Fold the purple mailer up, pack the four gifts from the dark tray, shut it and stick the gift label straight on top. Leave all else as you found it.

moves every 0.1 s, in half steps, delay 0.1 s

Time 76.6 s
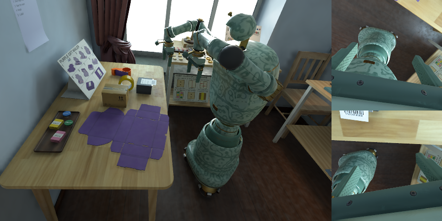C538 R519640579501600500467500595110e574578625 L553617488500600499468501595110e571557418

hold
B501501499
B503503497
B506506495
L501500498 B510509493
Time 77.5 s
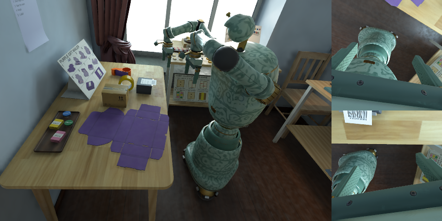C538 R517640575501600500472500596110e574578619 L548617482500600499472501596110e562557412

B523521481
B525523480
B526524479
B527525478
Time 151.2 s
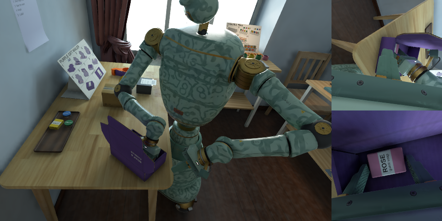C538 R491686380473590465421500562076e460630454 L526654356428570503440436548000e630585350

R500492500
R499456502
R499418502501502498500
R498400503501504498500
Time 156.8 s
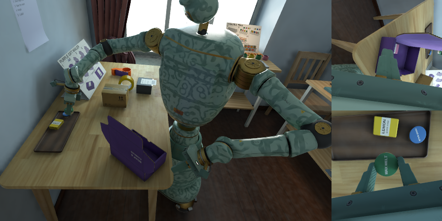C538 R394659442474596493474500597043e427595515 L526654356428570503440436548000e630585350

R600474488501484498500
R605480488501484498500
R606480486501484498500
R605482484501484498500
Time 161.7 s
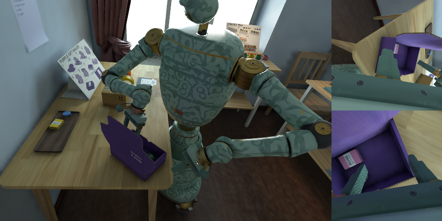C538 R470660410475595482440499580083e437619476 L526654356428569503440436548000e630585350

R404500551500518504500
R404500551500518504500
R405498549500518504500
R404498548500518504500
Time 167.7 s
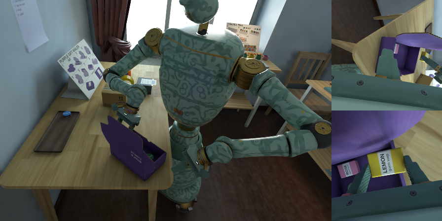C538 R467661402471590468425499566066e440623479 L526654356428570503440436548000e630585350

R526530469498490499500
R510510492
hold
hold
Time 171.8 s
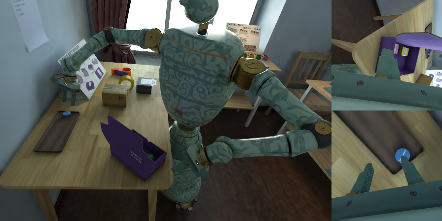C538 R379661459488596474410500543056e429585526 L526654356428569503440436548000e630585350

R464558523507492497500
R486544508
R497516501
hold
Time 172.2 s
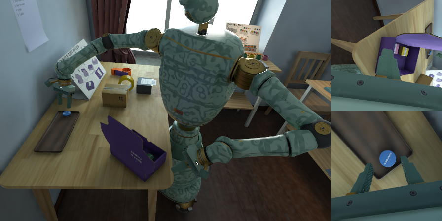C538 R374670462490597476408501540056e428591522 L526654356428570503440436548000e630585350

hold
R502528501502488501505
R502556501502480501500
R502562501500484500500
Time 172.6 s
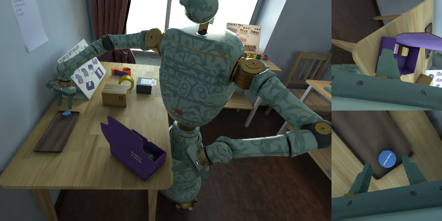C538 R374676462492597476406500533061e429594520 L526654356428570503440436548000e630585350

R502552501499492502500
R502540501499496502500
R502530501e499512487
R502516501
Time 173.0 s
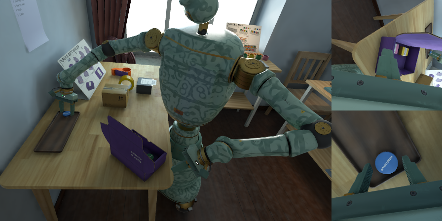C538 R375685462493597475404500529061e429600517 L526654356428570503440436548000e630585350

hold
hold
R502498501500500500460
R500498500500500500460
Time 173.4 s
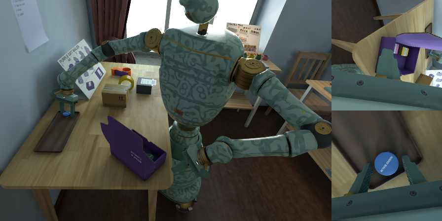C538 R375686462492596475404500529047e429599516 L526654356428570503440436548000e631585350

R500498500500500500460
R500498500500500500490
R500492500500500500490
R500454500500500500490
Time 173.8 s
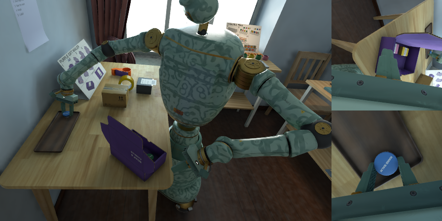C538 R375685462492597475404500529043e429599517 L526654356428570503440436548000e631585350

R502414501
R508396498
R521398490501502498500
R545416477501504498500
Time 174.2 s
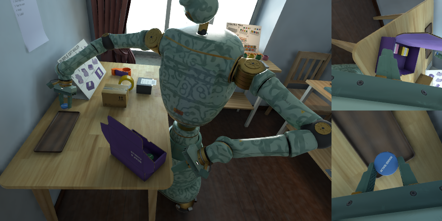C538 R377666461492597476405499530043e428588524 L526654356428569503440436548000e631585350

R569438466498506499500
R585458459498508499500
R592472456499508497500
R594478453499510497500
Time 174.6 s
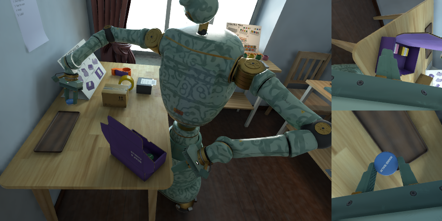C538 R391656454490597476406499535043e429582528 L526654356428569503440436548000e630585350

R595480451499510497500
R596480452500508500500
R595484454500508500500
R595488454498508499500
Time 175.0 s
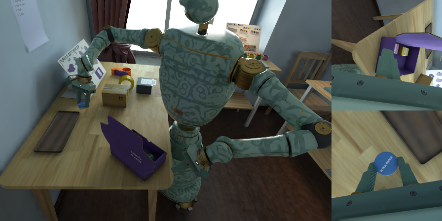C538 R413652443488597477409499542043e429583526 L526654356428570503440436548000e630585350

R595492454499508497500
R595498454501510498500
R595502454501510498500
R596504452500510500500
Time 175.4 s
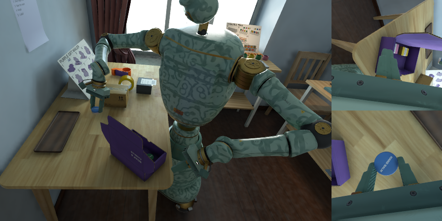C538 R434651433487597478412500548043e427593516 L526654356428570503440436548000e630585350

R595508454500510500500
R595514454499508497500e502552414
R593516454499508497500e510552409
R593518454500510500500e517554406
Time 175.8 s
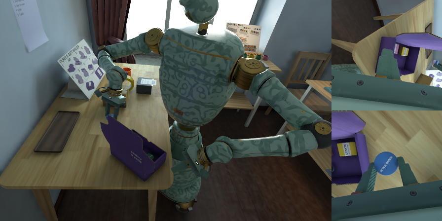C538 R454654423486597478416500554043e427606499 L526654356428570503440436548000e630585350

R594520456500510500500
R594520456498508499500
R592524456498508499500
R577540464500508500500
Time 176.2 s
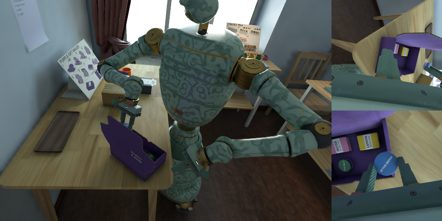C538 R474659413484596479419500559043e434616478 L526654356428570503440436548000e630585350

R560552472501506498500
R535538486
R511514498
hold
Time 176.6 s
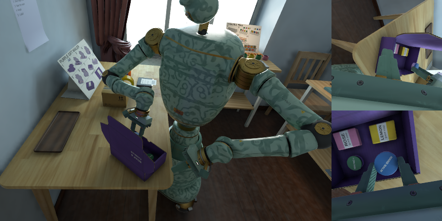C538 R482666409484597480421500561043e440622472 L526654356428570503440436548000e630585350

R499500502
R500506500
R498540499
R497576498499502502500
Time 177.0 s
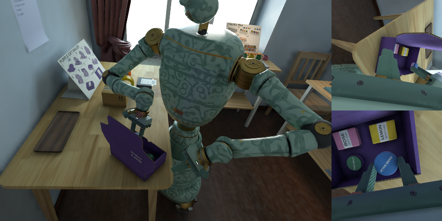C538 R482670409484597480421500561043e441623473 L526654356428569503440436548000e630585350

R497580501
R499566502
R502546501
R502532501498498499511
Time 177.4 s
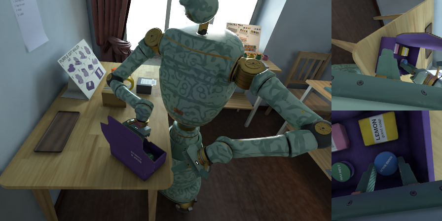C538 R482684409484597480422500562043e445628476 L526654356428570503440436548000e630585350

R500516500
R499504502500500500500
hold
R502492501
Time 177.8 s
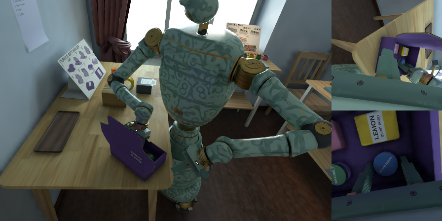C538 R482686409484597480421500562054e446629477 L526654356428570503440436548000e630585350

R502460501
R500426500
R499408502
R494410506
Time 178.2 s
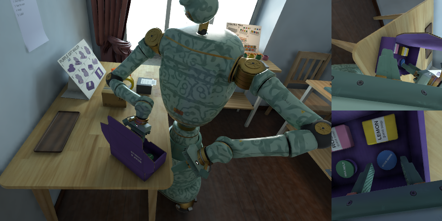C538 R482673409484596479421500562054e443626475 L526654356428569503440436548000e630585350

R477430521
R458456540502500501477
R447484550
R450506546
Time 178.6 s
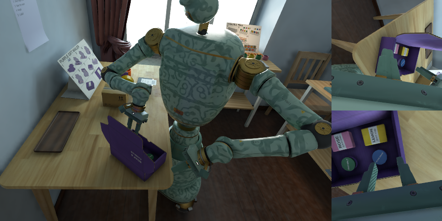C538 R474663416484596479421500562031e436619482 L526654356428569503440436548000e630585350

R470510528
R489504510500500500500
hold
hold
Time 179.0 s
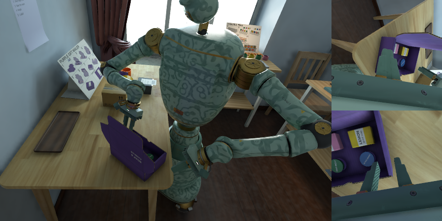C538 R470664420484597479421500562031e434618488 L526654356428569503440436548000e630585350

R500534500 L471508498
R500568500 L442516491
R500572500 L439514476500498500500
R500554500500500500470 L451502462e449492480
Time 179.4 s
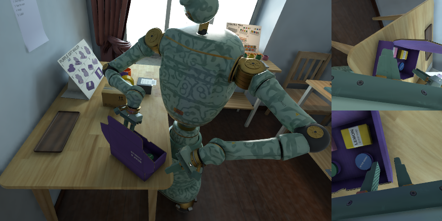C538 R470675420484597480421500562031e437622490 L517657354428570503440436547000e622588347

R503530502 L458496457
L455496462
L442498501
L438498541
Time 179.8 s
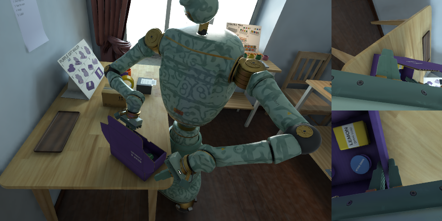C538 R470678420484597480421500562009e438623490 L506657348428569503440436547000e610586343

L475498558
L520496558
L534498559
L528500560
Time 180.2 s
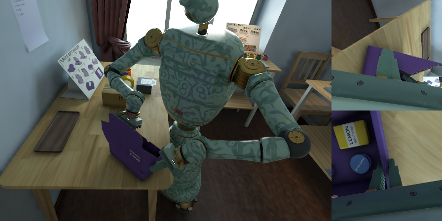C538 R470679420483597480421499562010e438623491 L507656360428570502439436547000e612593345

L511500561e506522509
L493498560
L474496552
L462498542
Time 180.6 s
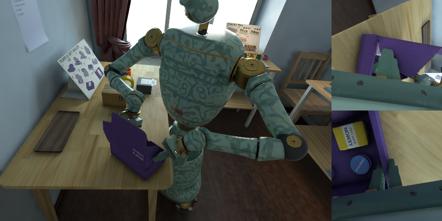C538 R470679420484597479421500561009e438623491 L505657371428570502439436547000e610598347

L451498526
L446498511
L443496497
L445498486
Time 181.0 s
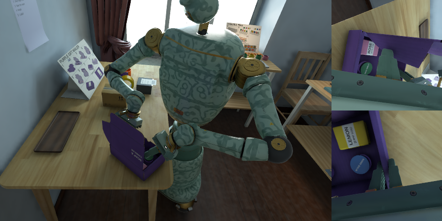C538 R470679420483597480422499562009e438623491 L496656373428570502439436547000e602601347

L453498480e458488495
L463498476e468484494
L478500482
L495500492
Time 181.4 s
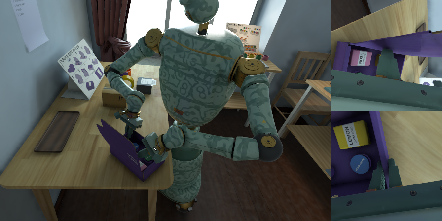C538 R470679420483596480422499562009e438623490 L487656369428570503440436547000e592599345

L522500509
L544500528
L555502537
L553504536498500499531
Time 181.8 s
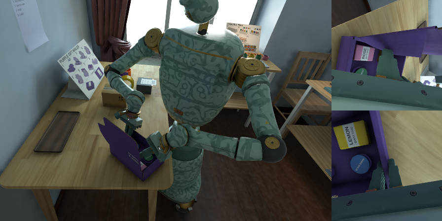C538 R470679420483597480422499562009e438623490 L494656373428570502440436547000e599601346

L546508529494502487500
L541514521488502474500e484480492
L536516518485504467500
L537516516485504467500
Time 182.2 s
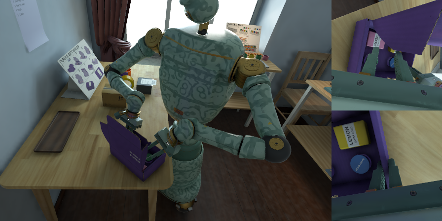C538 R470679420483597480422499562009e438623490 L503659379440580498432449553031e598599346

L538516515485502467500
L536518514485502464500
L529522514485504464500
L523526512485504464500
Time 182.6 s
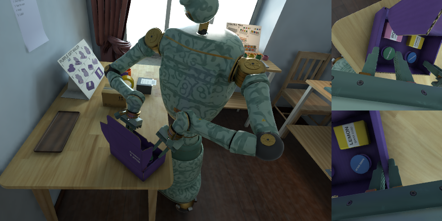C538 R470679420483597480422499562009e438623490 L511663382460591490424473559031e589596345

L519532512484502466500
L515540510484502469500
L512564507489502476500e445520520
L507580504494502484500
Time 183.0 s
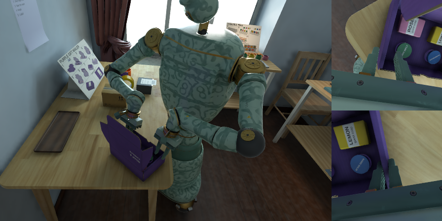C538 R470679420483597480422499562009e438623490 L514673384481596481421496562031e576598348

L503556502
L503520502499500497500
hold
L500500500500500500469
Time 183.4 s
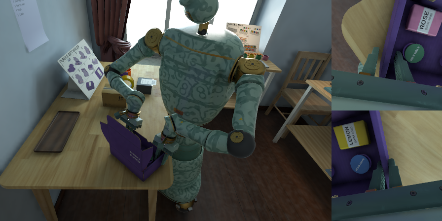C538 R470679420483597480422499562009e438623490 L515680384484597480421500562031e574602350

hold
hold
R503504499
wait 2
R502502501500500500522 L497500501
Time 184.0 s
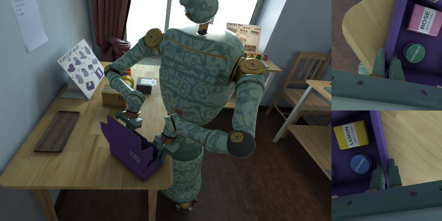C538 R470679420483596480422499562009e438623490 L515680384484597479422500562009e574602350

R502492501 L497502501
R499452502498502499500
R493416503494504494500
R478424501487504487500
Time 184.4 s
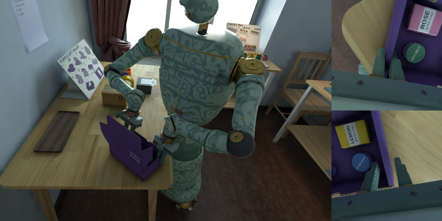C538 R470672420483596479422500563031e436620490 L515680384484597479422500562009e573602350

R459450498478504482500
R450472497471504479500
R450482497469504478469
R450484497469502478500
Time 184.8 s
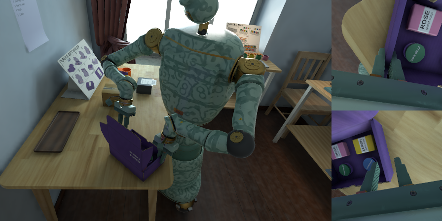C538 R462663420496593464426522564031e431610506 L515680384484597479422500562009e573602350

R448482496469502478500
R447482497469502478500
R447482495469502478500
R443482490468502480500
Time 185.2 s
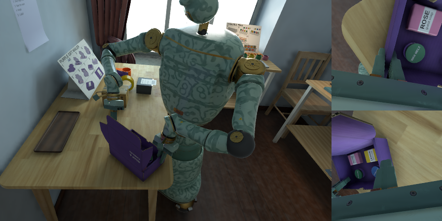C538 R452660419508584447432544559000e430601517 L515680384484597479422500562009e573602350

R437482479471504482500
R433486456480504487500
R442490430490502494500
R493494425
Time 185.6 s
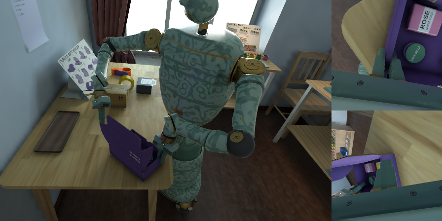C538 R438656412517570431441564549000e429599518 L514680384484597479422500562009e573602350

R546498439
R562500485
R555500530
R554502546
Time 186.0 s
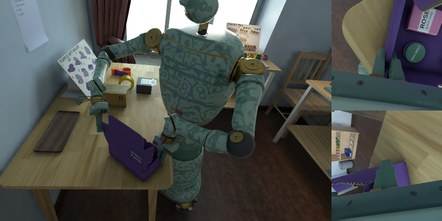C538 R445655404517570430441564549000e430604514 L515680384485597479421501561009e573602350

R555502540
R559500523
R560500507
R556500486e506528480
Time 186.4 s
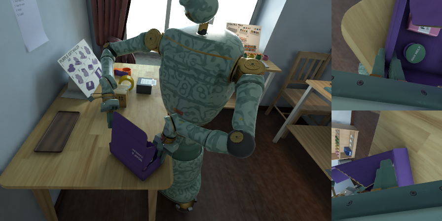C538 R456656410517570430441564549000e432605518 L514680384484597480422500563009e574602350

R549500467
R536498454
R520498449
R508498446
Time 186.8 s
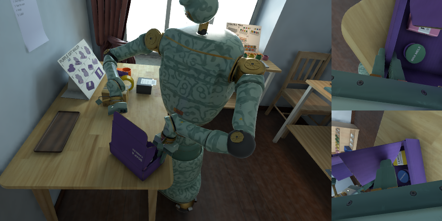C538 R464656403517570430441564549000e433613509 L515680384484597480421500562009e574602350

R498500444
R489500450
R485500460
R488500474498500499500
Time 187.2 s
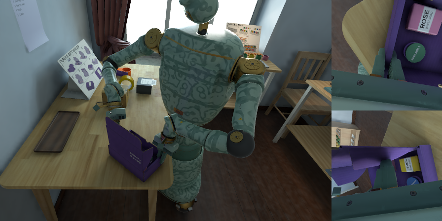C538 R462656392517570430441564549000e434616499 L514680384485597479421501561009e573602350

R495498492
R507500523
R518502549
R525502561
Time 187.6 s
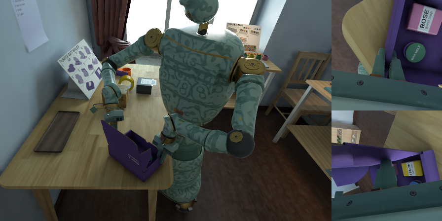C538 R463656393518569430441565549000e434615503 L514680384485597479421501561009e573602350

R528504565
R524506574
R520506581
R514502553
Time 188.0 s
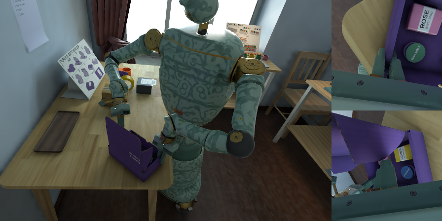C538 R467656406517569430441564549000e434612513 L514680384484597479421501561009e573602350

R505500518
R500500500
hold
hold
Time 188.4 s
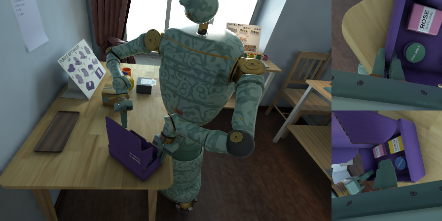C538 R469657413518569430441565549000e434609519 L514680384484597479421501561009e573602350

R504486498505488510540 L499500497502504501518
R508474495508478521540 L498494496502506501500
R511468493508474524529 L498476496
R511466493508472524500 L498456499500502500500
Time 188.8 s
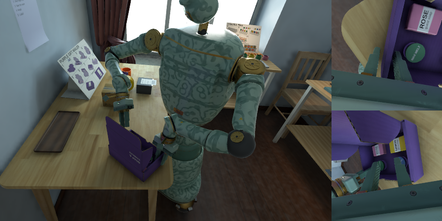C538 R470653413518573434430556544044e432607515 L514679383484597480423500563027e574600349

R509466494508472524500 L500446500
R509468494507472523500 L501450498500500500533
R509468494508474524500 L511470490509500501500
R509466494508474524500 L520490480518502502500
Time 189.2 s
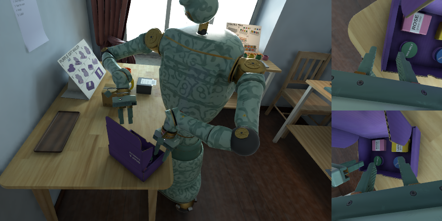C538 R471646411517580442414540530044e429606506 L514669383483597481423499564060e576594346

R510466492508474524500 L523500474522502502500
R511468493508472524500 L523504474522502502533
R509468494508472524500 L517510473525502502500
R506468494508474524500 L512516470525502502500
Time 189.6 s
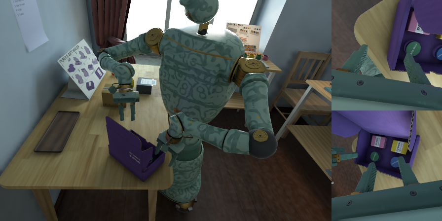C538 R473639410512586450403522513044e426604495 L519669377482598497424488564093e590594344

R507466493508474524500 L509518468525504502500
R509466494508474524500 L508518469524504503500
R507466493507474523500 L506524480515502502500
R507466493507474523500 L503528492
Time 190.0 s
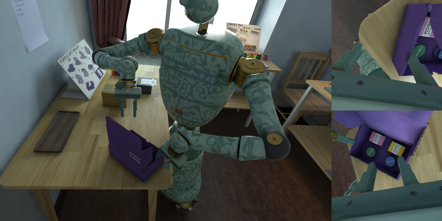C538 R475632408506590456400504494044e425599484 L521673371480597516426475562093e597596344

R506466494508474524500 L500520500
R506466494508474524500
R505468492508474524500
R504470486508474524528
